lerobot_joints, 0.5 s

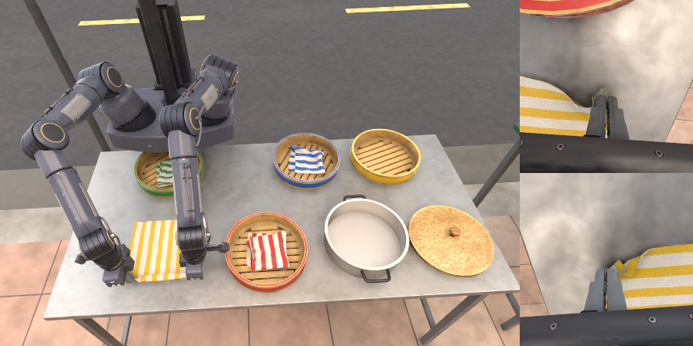R joints 7 80 20 55 135 -55 116, 622 -119 764, 0 8 -100, -100 0 0, 2. L joints -20 85 -37 54 29 51 85, 621 94 763, 0 -9 -100, 100 1 0, 2. Torso joints 565. Base. Camera 1112 280 1796, -65 3 -76, 7 100 -2
{"right_j1.pos": 7.2, "right_j2.pos": 79.5, "right_j3.pos": 20.2, "right_j4.pos": 55.0, "right_j5.pos": 135.0, "right_j6.pos": -54.7, "right_j7.pos": 115.8, "right_grip.pos": 2, "left_j1.pos": -19.6, "left_j2.pos": 84.5, "left_j3.pos": -36.9, "left_j4.pos": 53.8, "left_j5.pos": 28.8, "left_j6.pos": 51.0, "left_j7.pos": 84.7, "left_grip.pos": 2, "t1.pos": 565.1, "forward.pos": 0.0, "left.pos": 0.0, "turn_left.pos": 0.0}

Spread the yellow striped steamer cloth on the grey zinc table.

{"right_j1.pos": 7.1, "right_j2.pos": 80.0, "right_j3.pos": 20.4, "right_j4.pos": 53.7, "right_j5.pos": 135.1, "right_j6.pos": -55.4, "right_j7.pos": 115.2, "right_grip.pos": 14, "left_j1.pos": -19.2, "left_j2.pos": 84.8, "left_j3.pos": -36.9, "left_j4.pos": 52.6, "left_j5.pos": 28.5, "left_j6.pos": 51.9, "left_j7.pos": 84.6, "left_grip.pos": 15, "t1.pos": 565.1, "forward.pos": 0.1, "left.pos": 0.0, "turn_left.pos": 0.0}
